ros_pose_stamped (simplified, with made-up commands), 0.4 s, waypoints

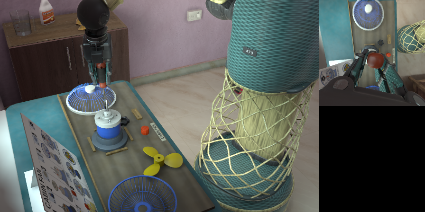R 778 -215 273, -15 -14 -98, -72 70 1, 29. Camera 1383 552 864, -61 -53 -59, -66 75 2
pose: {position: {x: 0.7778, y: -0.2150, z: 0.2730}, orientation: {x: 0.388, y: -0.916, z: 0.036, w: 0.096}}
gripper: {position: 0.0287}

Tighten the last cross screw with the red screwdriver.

pose: {position: {x: 0.7575, y: -0.1994, z: 0.2830}, orientation: {x: 0.707, y: -0.700, z: 0.071, w: 0.073}}
gripper: {position: 0.0191}
